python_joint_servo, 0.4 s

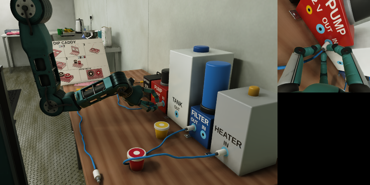R joints 18 -1 116 44 -90 33, 527 -24 50, 87 1 -50, 26 -87 43, 20, tips 0 -18 152, 16 9 152, -16 9 153. Torso joints 626. Base. Camera 121 -869 450, 34 87 -35, 93 -37 0
arm.servo_j([0.320, -0.024, 2.023, 0.766, -1.575, 0.568])
arm.gripper.move(0.020)
arm.move_thumb(0.000, -0.018, 0.152)
arm.move_index(0.016, 0.009, 0.152)
arm.move_middle(-0.016, 0.009, 0.153)
torso.move(0.626)
base.move(0.000, 0.000, 0.000)

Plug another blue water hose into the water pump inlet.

arm.gripper.move(0.008)
arm.move_thumb(0.000, -0.014, 0.152)
arm.move_index(0.011, 0.007, 0.152)
arm.move_middle(-0.011, 0.007, 0.152)
